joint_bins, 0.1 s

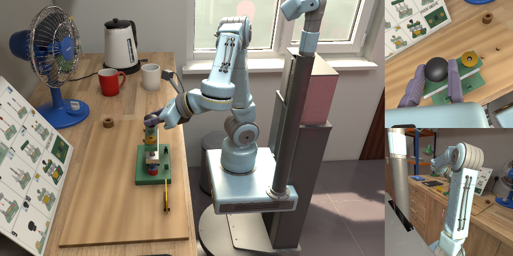R joints -9 8 62 104 -102 101 -104, 389 295 178, 84 -29 -46, -33 -94 -2, 36. Torso joints 326. Base. Camera 357 1110 664, -8 -84 -54, -100 8 1

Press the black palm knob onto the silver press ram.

128 128 128 128 128 128 128 0 128 128 128 128
